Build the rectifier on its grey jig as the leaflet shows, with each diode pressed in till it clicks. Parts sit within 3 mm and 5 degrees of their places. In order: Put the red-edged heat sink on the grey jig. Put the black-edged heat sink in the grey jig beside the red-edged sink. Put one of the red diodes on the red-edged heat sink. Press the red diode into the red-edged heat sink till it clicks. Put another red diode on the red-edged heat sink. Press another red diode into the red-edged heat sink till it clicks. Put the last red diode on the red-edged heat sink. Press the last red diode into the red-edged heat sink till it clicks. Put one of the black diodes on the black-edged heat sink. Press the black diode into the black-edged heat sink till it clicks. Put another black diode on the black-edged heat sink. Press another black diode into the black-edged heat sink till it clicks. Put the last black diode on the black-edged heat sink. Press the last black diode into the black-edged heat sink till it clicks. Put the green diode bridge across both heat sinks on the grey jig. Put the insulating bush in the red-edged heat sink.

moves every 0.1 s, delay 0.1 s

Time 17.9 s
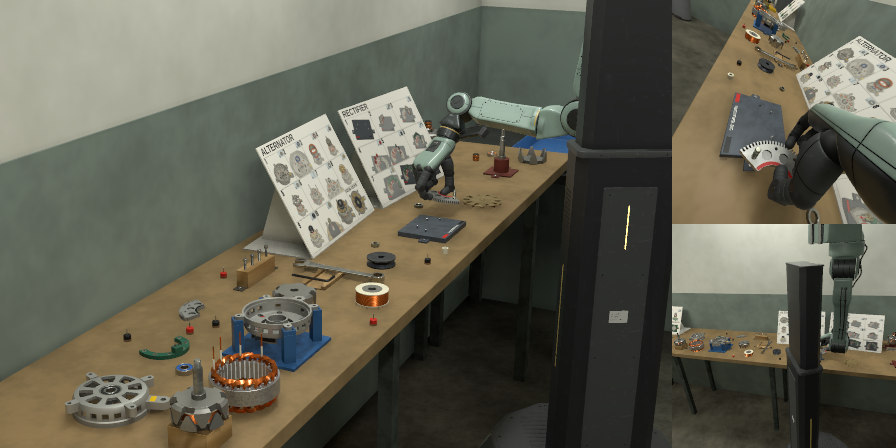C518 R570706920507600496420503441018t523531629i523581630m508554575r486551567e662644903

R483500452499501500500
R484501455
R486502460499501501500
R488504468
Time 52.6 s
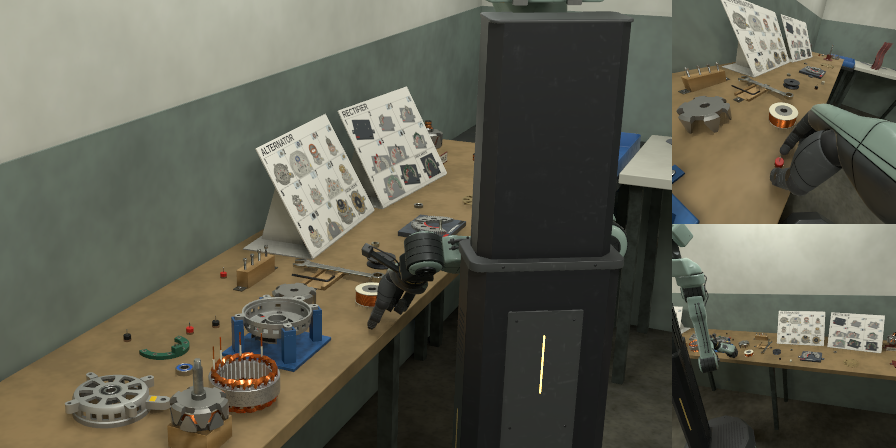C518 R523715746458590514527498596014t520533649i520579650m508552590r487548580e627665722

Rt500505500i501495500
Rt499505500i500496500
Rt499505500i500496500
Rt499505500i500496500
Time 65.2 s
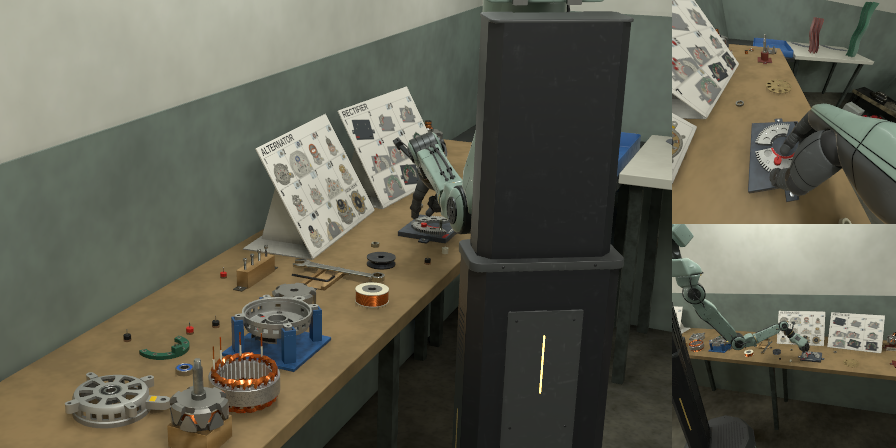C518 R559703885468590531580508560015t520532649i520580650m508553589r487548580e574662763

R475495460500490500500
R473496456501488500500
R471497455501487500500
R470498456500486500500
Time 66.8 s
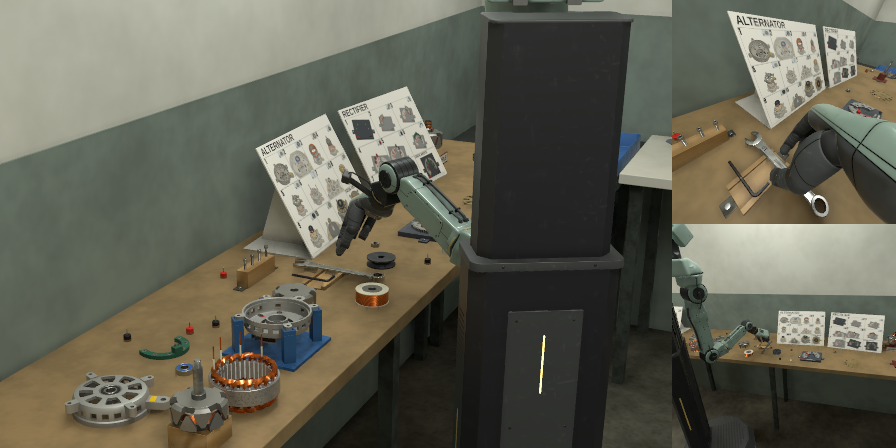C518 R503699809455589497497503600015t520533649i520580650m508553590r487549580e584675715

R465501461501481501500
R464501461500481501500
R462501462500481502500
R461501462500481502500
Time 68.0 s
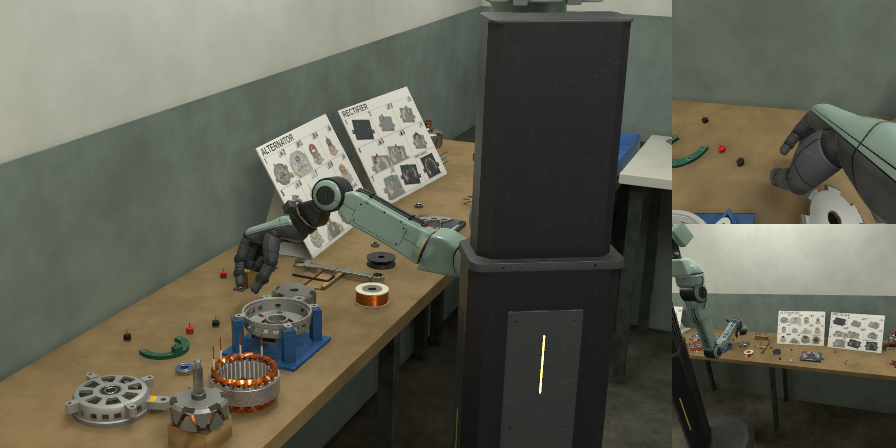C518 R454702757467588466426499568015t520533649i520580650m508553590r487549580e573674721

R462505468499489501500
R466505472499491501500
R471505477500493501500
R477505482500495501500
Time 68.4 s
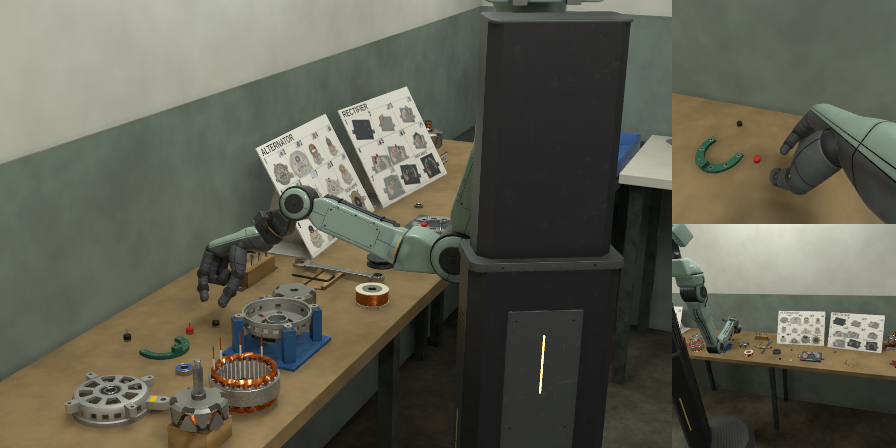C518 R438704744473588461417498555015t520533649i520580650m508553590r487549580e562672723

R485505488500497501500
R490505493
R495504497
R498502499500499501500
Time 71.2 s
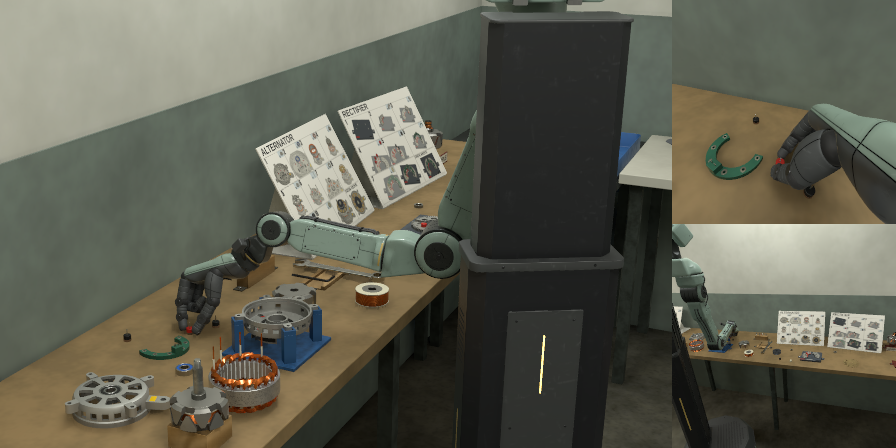C518 R428715736474587459414498551004t521539650i522571651m508553590r487549580e554670723

Rt500508497i501493497m500500496r500500497
Rt500509497i502492497r500500496
R500499500i502491498m500500496
R500495500i501492498m500500496r500500497
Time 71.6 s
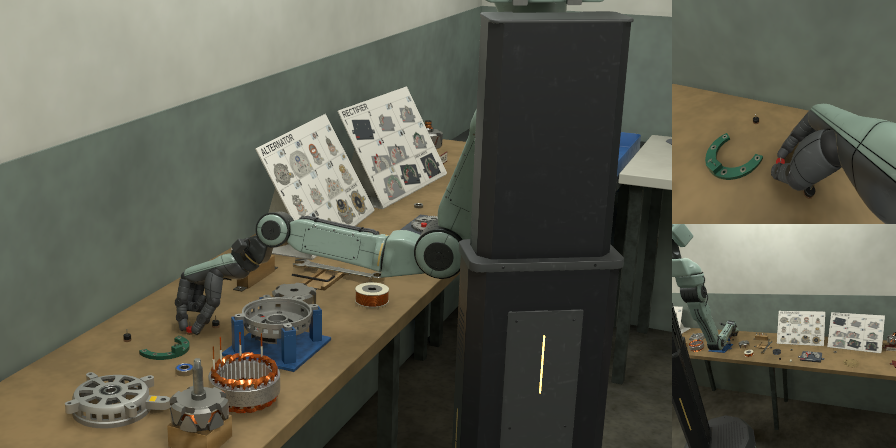C518 R428716736474587459414498551003t521540649i522570650m508553587r487549577e554670723

R502491501t500505499i500494499m500500496r500500497
R504489504500501500500i500495499m500500496r500500497
R508488510500502500500t501505499r500501498
R514486517500503500500m500500499
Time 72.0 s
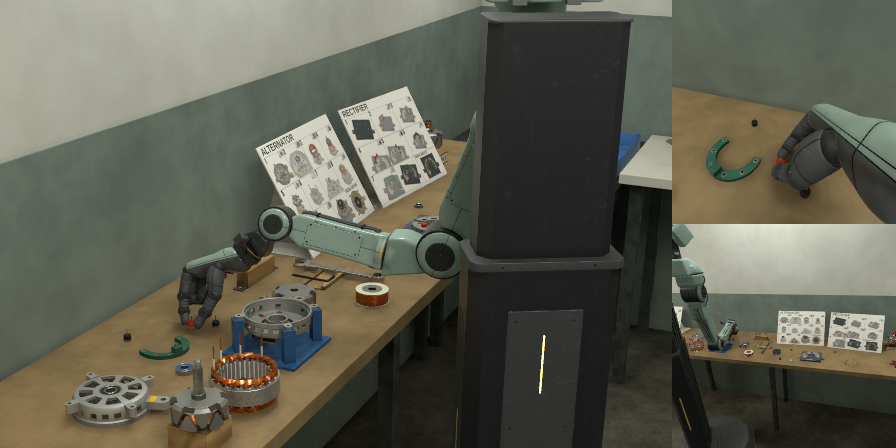C518 R429712737473587460415498552003t519540649i521570651m508553582r487549573e554670723

R519485524500505500500m500500501
R524485529500506500500
R528485533500507500500t501506498i501494498
R530485536500509500500t501507498m500500499
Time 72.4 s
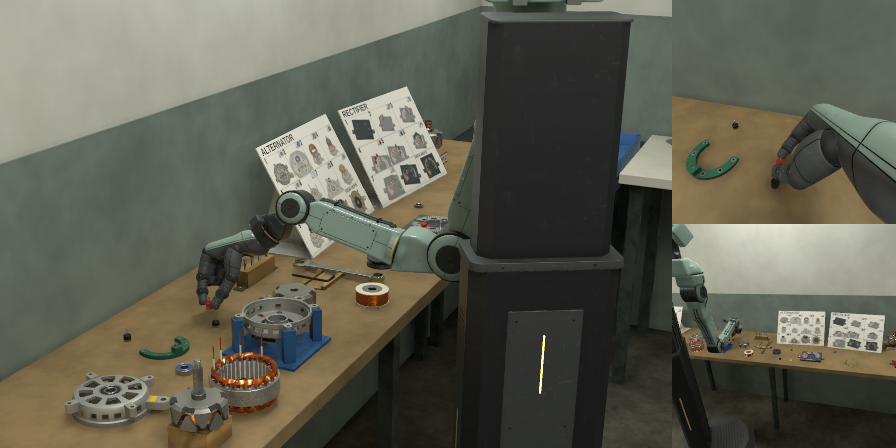C518 R437706747470587462418498558003t520540649i521570651m508553582r487550572e560671724

R532486538500510499500i501493497m500500498r500501499
R533488539500511499500t502508498i501492497m500500497r500501498
R533489540500511500500t502509498m500500497r500501497
R533490540500512500500m500500497r500501497
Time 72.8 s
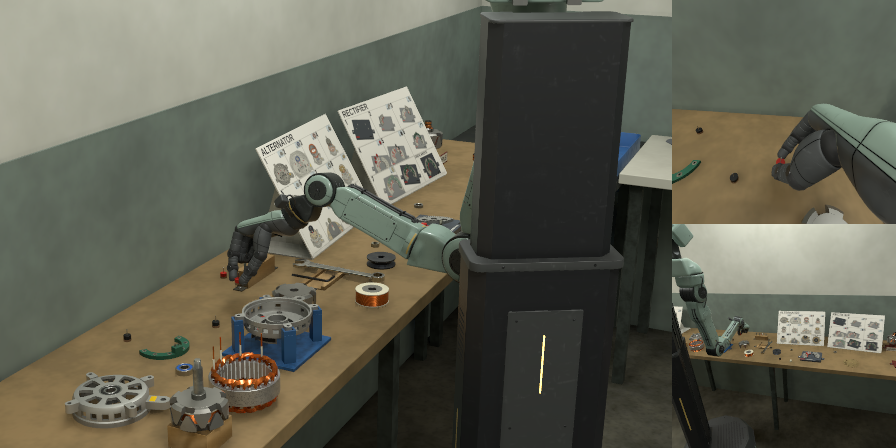C518 R453699766464587467430498571003t520540649i521570650m508553580r487550571e568673724

R533490539500513499500m500501497r500501497
R533492539500513499500
R533493540500513499500
R533493541500514499500
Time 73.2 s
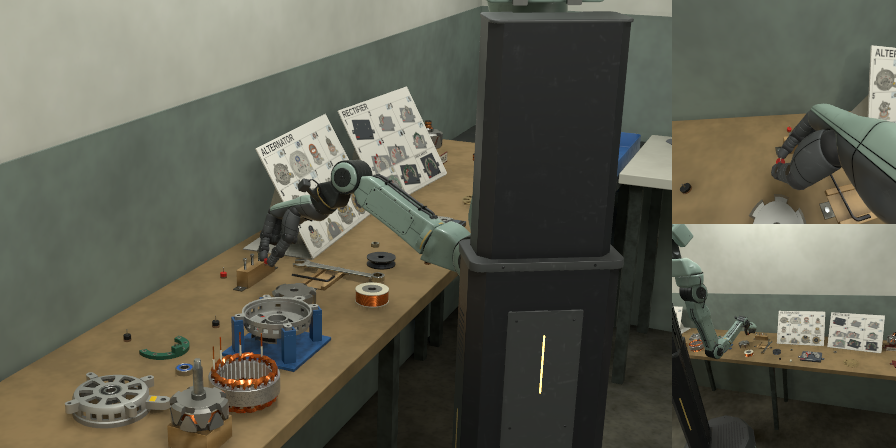C518 R467695784458587474445498583003t520540649i521570650m508554577r487552568e574674723

R534494540501515500500
R534496540501515500500
R533497540500515499500
R533496540500515499500
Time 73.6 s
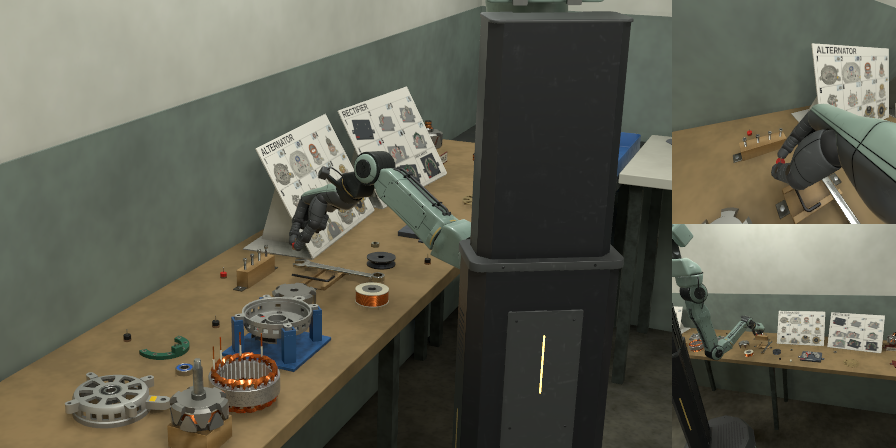C518 R482693802454587484465498594003t520540649i521570650m508554576r487552568e577674723

R533497541501515499500
R533498541501516499500
R533499540500516500500
R533500540500515500500
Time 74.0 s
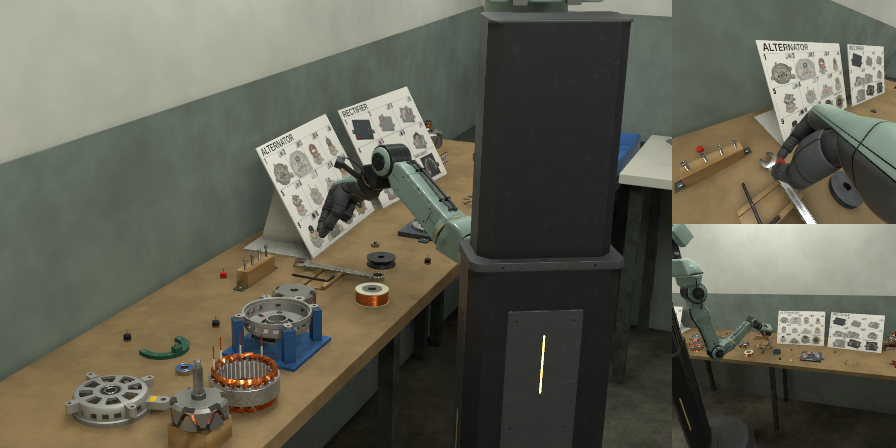C518 R497691820451587495487498599003t520540649i521570650m508554576r487552568e577674725

R533501541501515499500
R533501541501516499500
R533502540501515499500
R533503540501515499500
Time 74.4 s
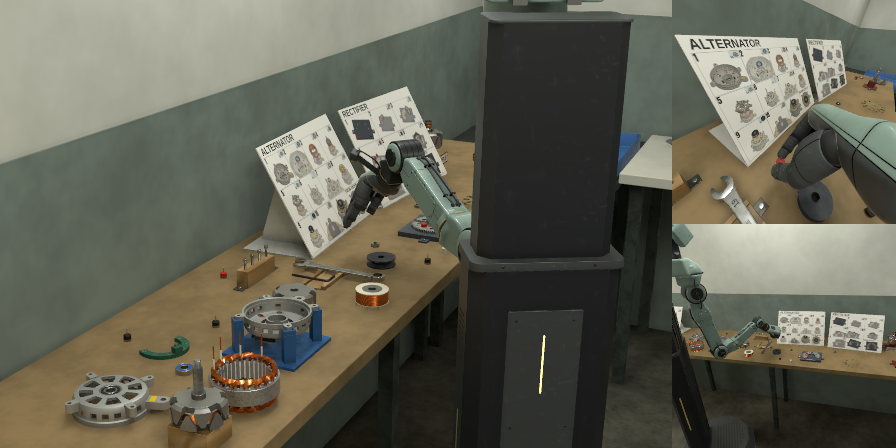C518 R512692838452587506510499599003t520540649i521570650m508554576r487552568e576673730

R533504540500515500500
R532505541500514500500
R532506541501513499500
R533506540501513499500
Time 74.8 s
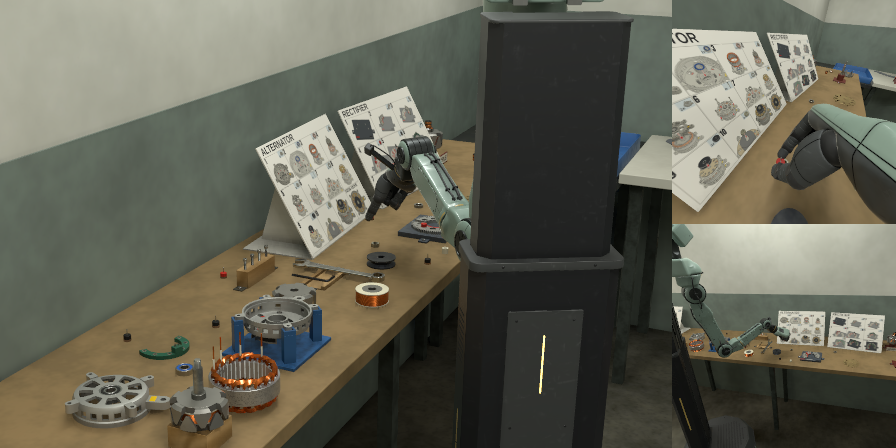C518 R527694856454587516531499595003t520540649i521570650m508554576r487552568e575672739

R533507540501513499500
R532509540501512499500
R532510540501511499500
R532512540500511500500
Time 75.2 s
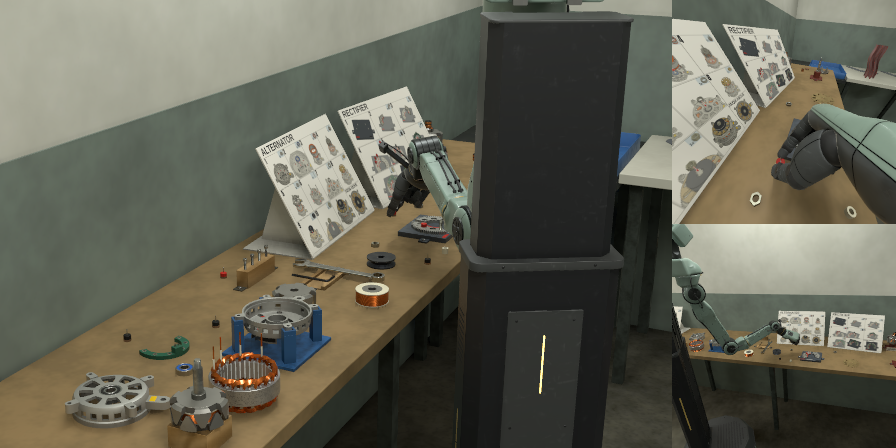C518 R542697874458587524547499588003t520540649i521570650m508554576r487552568e575668749

R530513538500510500500
R527513534501508499500
R522512528501506499500
R517511521501505500500
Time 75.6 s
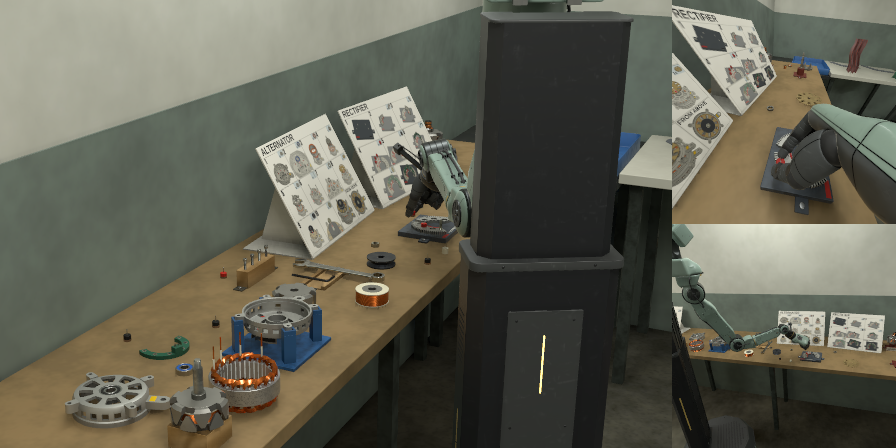C518 R555703890461588529558499581003t520540649i521570650m508554576r487552568e576663761

R511511515501504500500
R507510509
R503507504
R500504501500501499500t502508498i501493498
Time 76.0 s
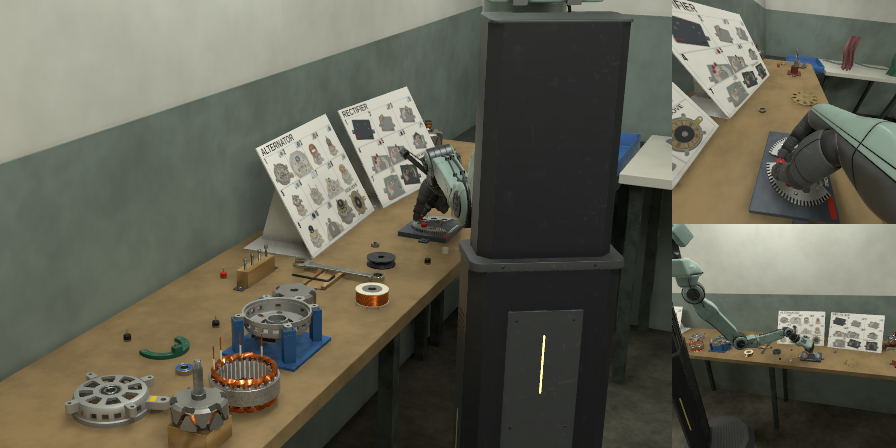C518 R559708896462587531561499579003t520540649i521570650m508554576r487552568e577660767

R499501500t502505499i501496499m500499501r500500501
Rm500499503r500499503
Rt501505499m500499504r500499504
Rr500499503
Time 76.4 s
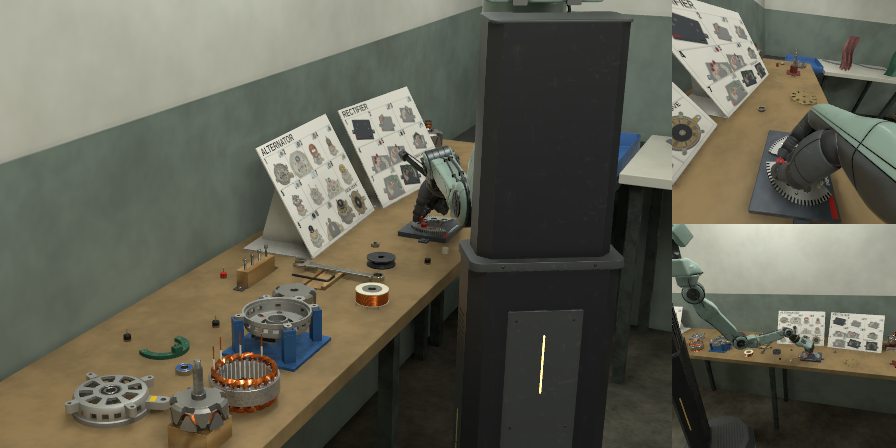C518 R559709896463588531562498578003t521540649i522570650m508553578r487551569e577660767

hold
R501501500
R501502500i500495499m500500502r500499501
R501503500
R500503500
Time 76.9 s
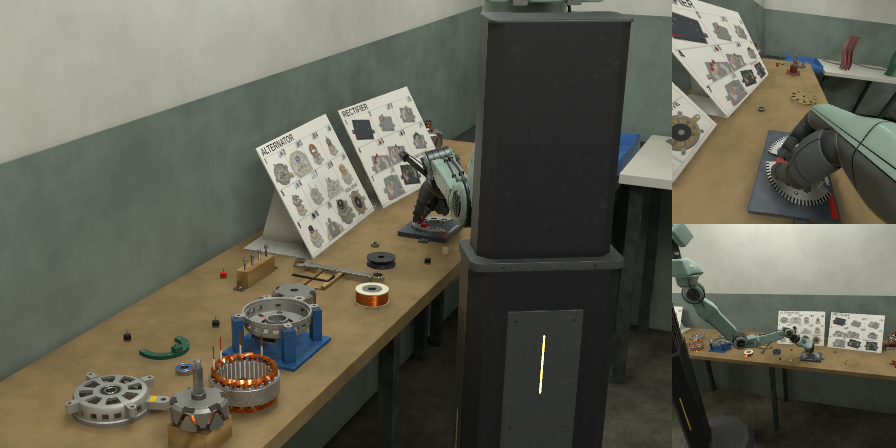C518 R559709896463588531562498578003t521540649i522570650m508553580r487550572e577660767

R500502500
R500502500
hold
R500502500
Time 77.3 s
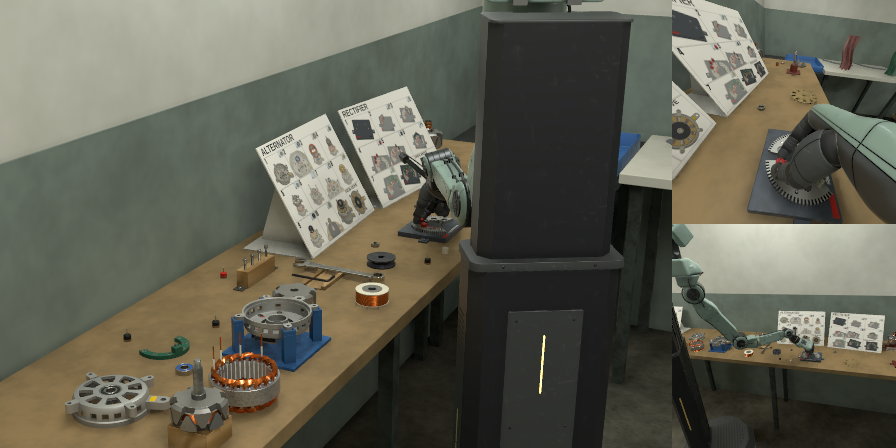C518 R559710896463588531562498578003t521540649i521570651m508553582r487549572e577660767

hold
R500502500499500500500
hold
Rt499506498i501493498m500500499
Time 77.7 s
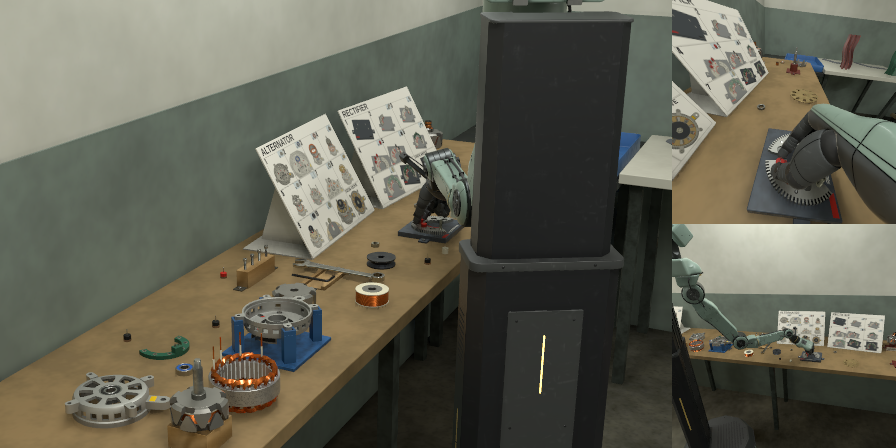C518 R559710896463588531562499578003t521540649i521571651m508553582r487549572e577660767

Rt499507498i501492497m500500498r500501499
Rt500503499i501496499m500500499r500500499
Rt501500500i500501500m500500501r500499500
Rt501499500r500499501
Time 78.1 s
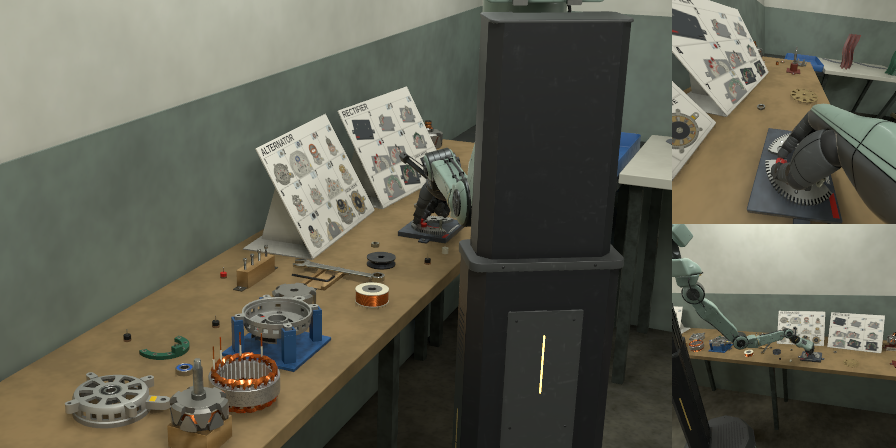C518 R559710896463588531562499578003t521540649i521571651m508553581r487550572e577660767

Rt500499500i499501500
Rt500498500i500501500
R499501500i500501500
Rt500493500i500505499
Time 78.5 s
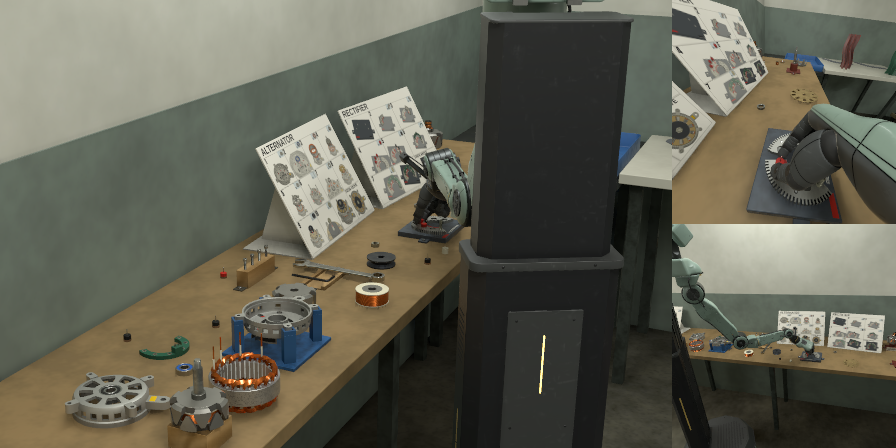C518 R560710896463588531562499578005t522539649i521573651m508553582r487549573e577660767

Rt499491500i499507499m500500503r500500503
Rt498491500i499505499r500500505
Rt497492500r500500505
Rt497492501m500500503r500500504
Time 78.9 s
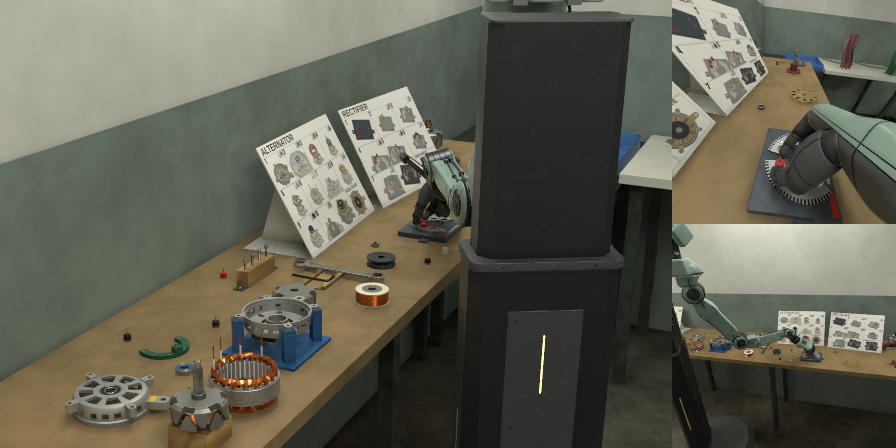C518 R559710896463588531562499578012t521535648i521578650m508553585r487549576e577660767

hold
Rt497495501m500500503
R500500500
Rt497497501m499500502
R500499500t497499501
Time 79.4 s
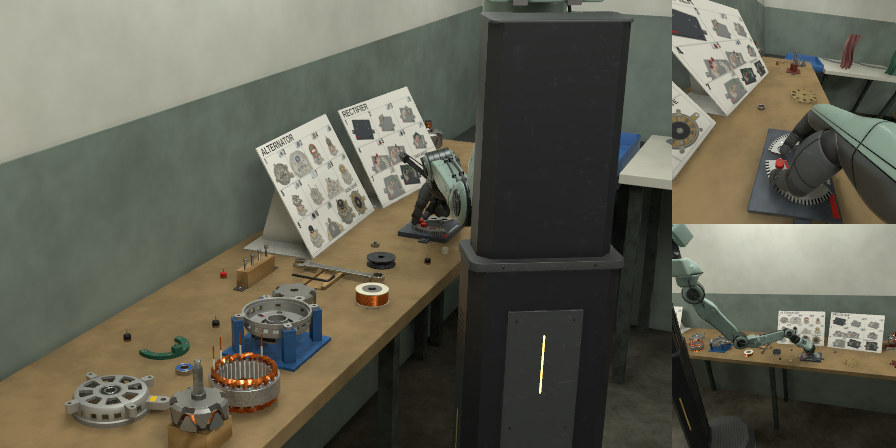C518 R559710896463588531562499578016t520531648i520578650m508553588r487549579e577660767

Ri500499500
Rt499501500
hold
Rt500502499
R500500500
R500499500500500501500t501506499i500498500
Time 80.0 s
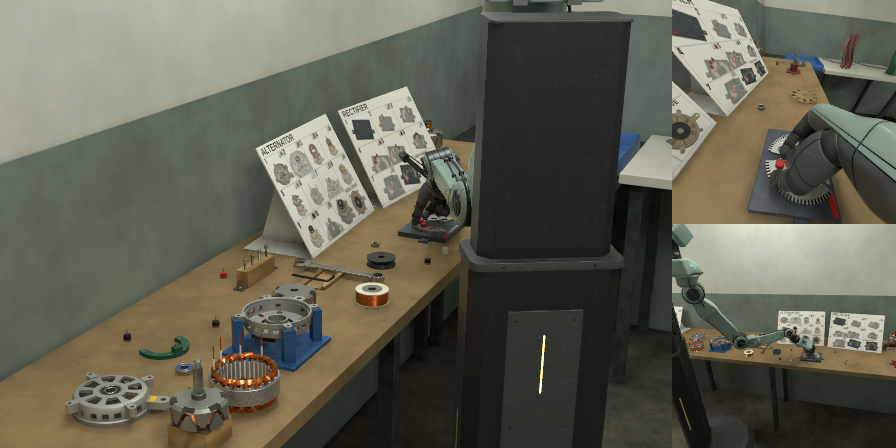C518 R559710896463588530562499578015t518531649i521578650m507553589r487549579e577660767

R500496500499500502500i500496500
R501495500497500502500t501505500
R501497501497501502500t500503500i500496500
R500499501497501502500t500503500i500496500
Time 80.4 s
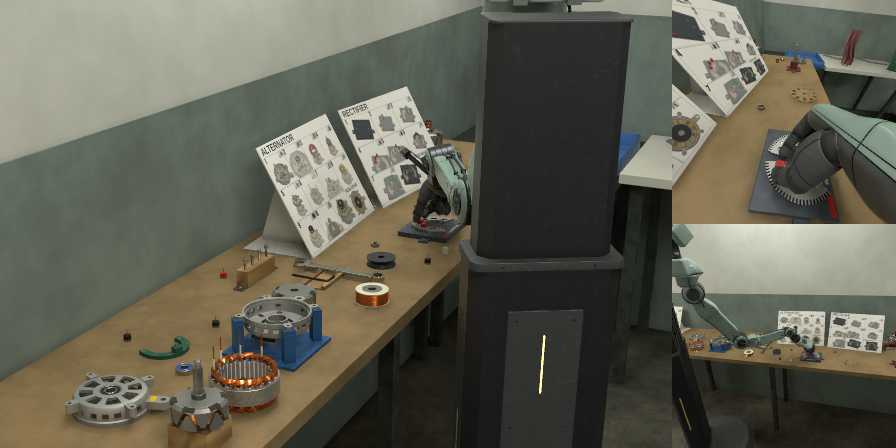C518 R559708896461588528562503578008t519536648i521574650m507553589r487549579e577659768

R500500500497500502500t500503500i500496500
R500499500498500502500t500504500i500496500
R501499500498500502500i500496500
R501500500t500504500i501496500
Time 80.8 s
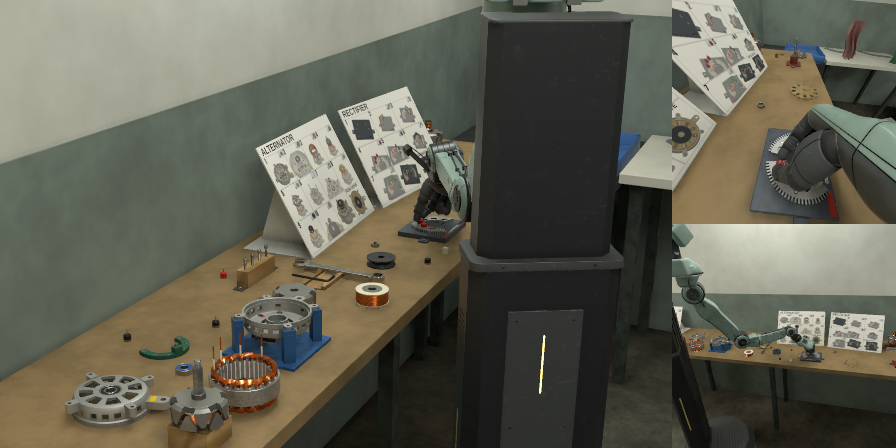C518 R559708896458587525563507578002t519540648i521570650m507553589r487549579e578658770

Rt500504500i501495500
R500501501t500504500i501495500
Rt500504500i500495500
R500502500t500504500
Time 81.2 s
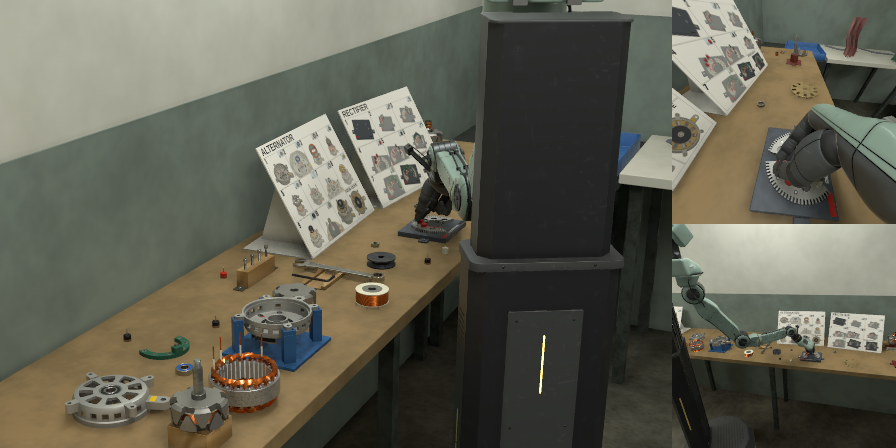C518 R559709896458587525563508578000t520544648i522565650m507553589r487549579e578658771

R500505499t500502500i500499500
R500508499t501503499i501496499
R500511499t500506497i501493497m501500497r500500497
R499512499t501510496i502491496m501500496
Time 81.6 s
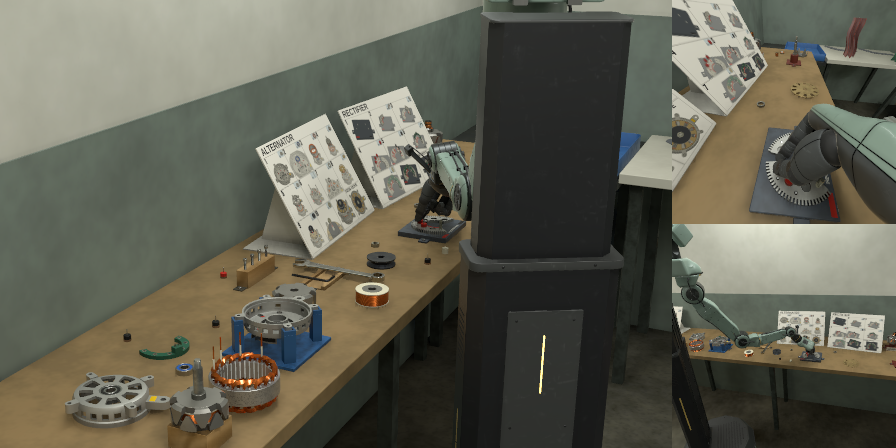C518 R560709896458587525563508578000t520545649i523562650m507553589r487549579e578658771

R499513499r500500496
R499512499t500510497i501492497m500500496r500500497
R500512500m500500496r500500497
R499512500m500500496r500500497
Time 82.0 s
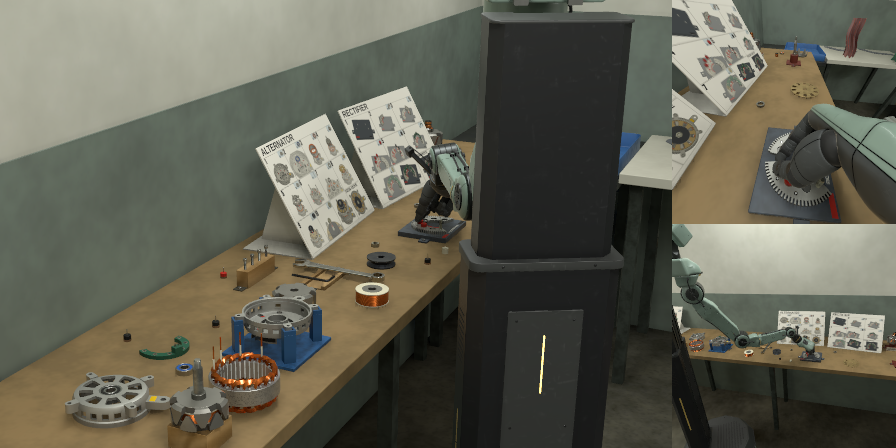C518 R560710897457587526563508578000t520544648i523561649m508553585r487549575e578658771

R497512499i501492498m500500496r500501497
R497512497
R499513496m500500496r500501497
hold
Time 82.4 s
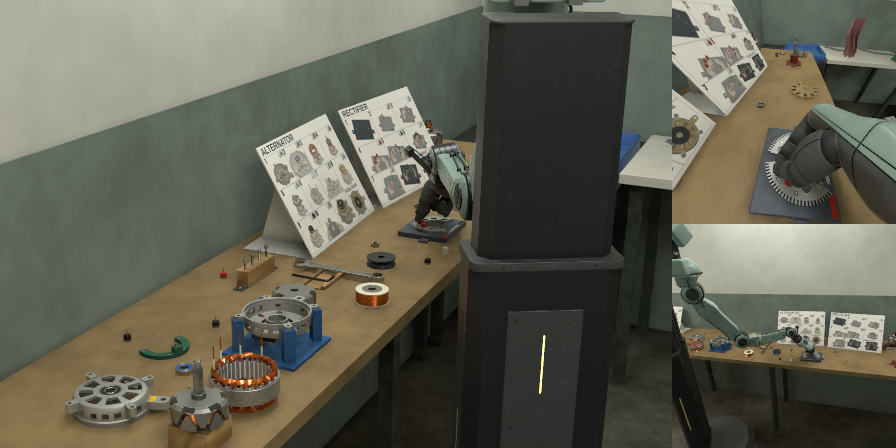C518 R560709897457587526563507578000t520544648i523560650m508553580r487550571e578658771

R499512497m500501497r500501497
R499512498
hold
hold
R498506498t500505499i500496499
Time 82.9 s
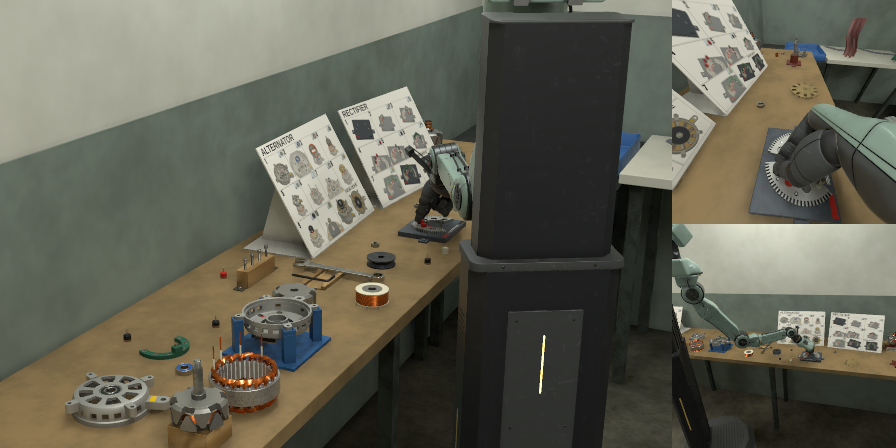C518 R560709897457587526563508578000t520544648i523559650m508554576r487551568e578658771

R498501498t500499500i500501500
R499500498
R499500498
Rt500499500i500501500
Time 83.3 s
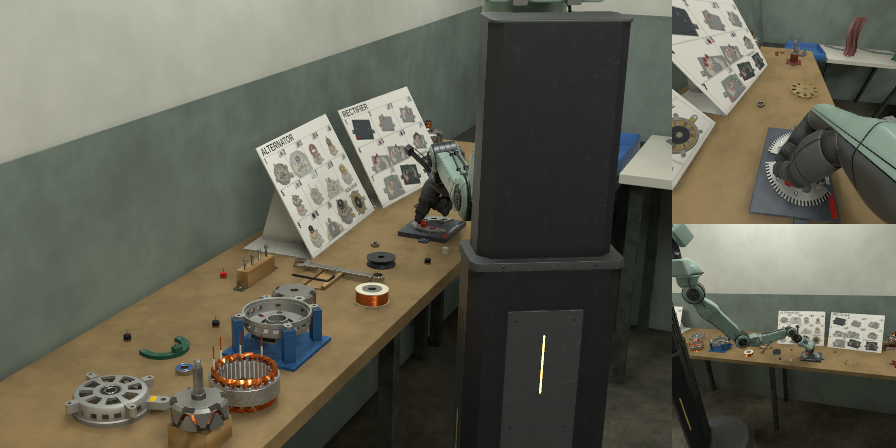C518 R560709897458587525563508577000t519543649i523561650m508554576r487551568e578658771

Rt500499500
Rt500495500i498509502m500500501r500500501
R499501499t500492500i498514500m500499506r500498506
Rt500489500i497521498m500498509r500499506
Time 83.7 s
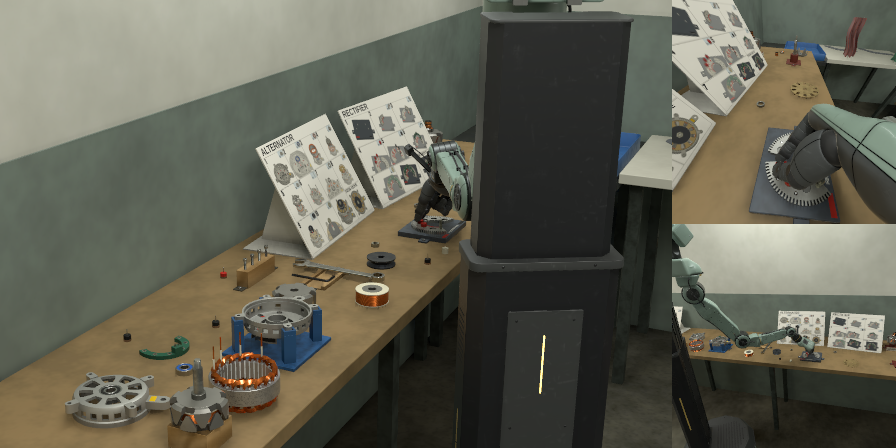C518 R560709897458587525563508578000t519540649i522563650m508554577r487551568e578658771

Rt500489500i497525497m500498509r500499507
Rt500493500i498515499m500500506r500499506
Rt500498500i499502501r500499505
R500496500i500494501m500500503
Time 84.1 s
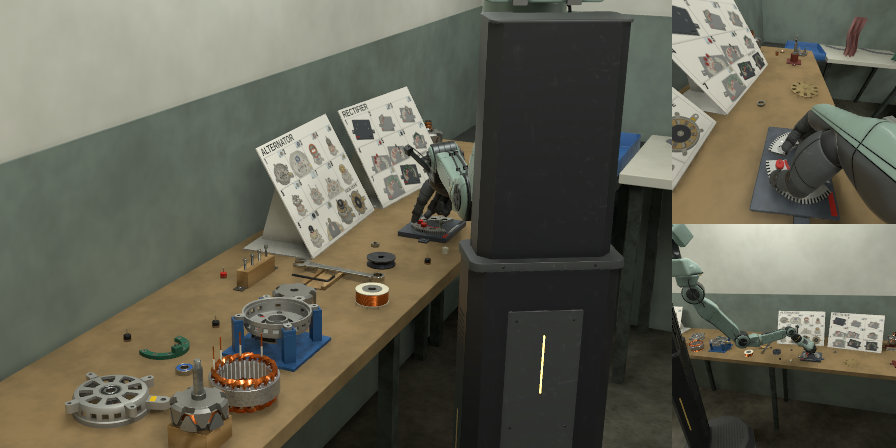C518 R559709896458587525563508578022t519529649i519587649m508552587r487549577e578658771

R500491499t500502500
R497484496501501498500t500503500i500496500r500500501
R493478492503501496500
R484479482504499494500t500502500
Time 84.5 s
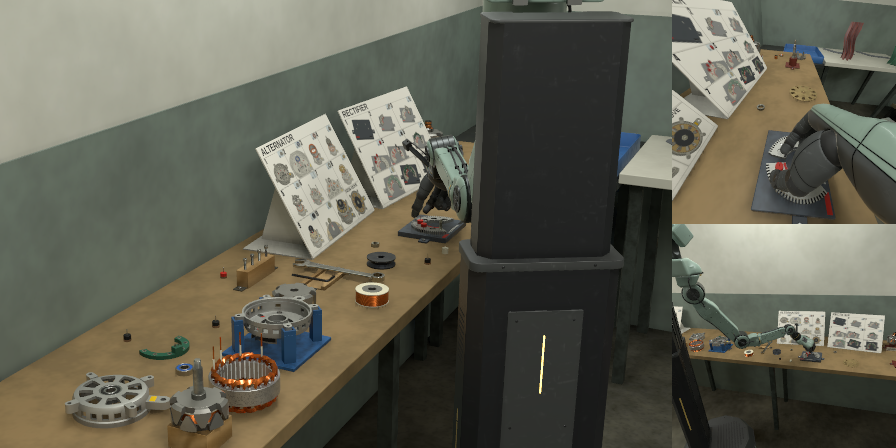C518 R559704895460588526564506577016t519531649i520581650m508552589r487548579e577658770

R474482473504498492500
R467485467505498490500
R463488464506497489500
R460491463506495489500
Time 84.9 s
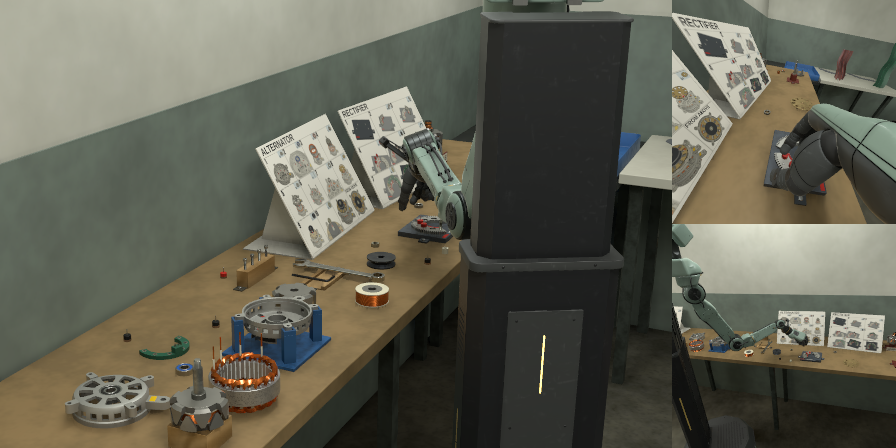C518 R548696883471590532561492578015t519532649i520580650m508552589r487548580e573664759

R459493464505494488500
R459494465505493488500
R459495465505491489500
R458495466504490490500
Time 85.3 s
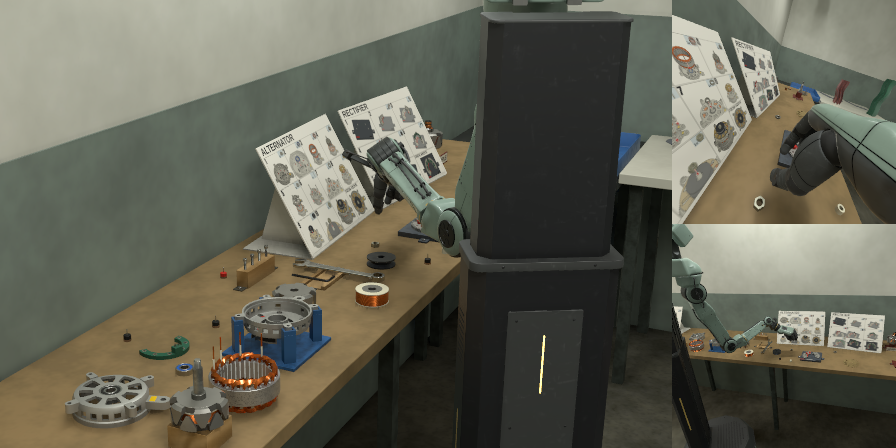C518 R530692868484591538551474582014t519532649i520580650m508552589r487548580e568668746

R457496466503490490500
R457497467502488490500
R457498468502487491500
R457497469501487491500
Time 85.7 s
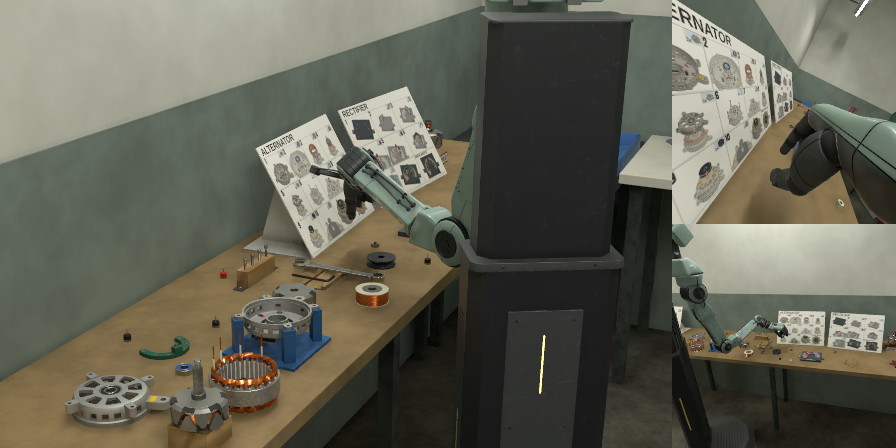C518 R512690853492591541532463587014t519532649i520580650m508552589r487548580e565670738

R457497469500487491500
R456498470499487492500
R456499470498487492500
R456499471497487492500
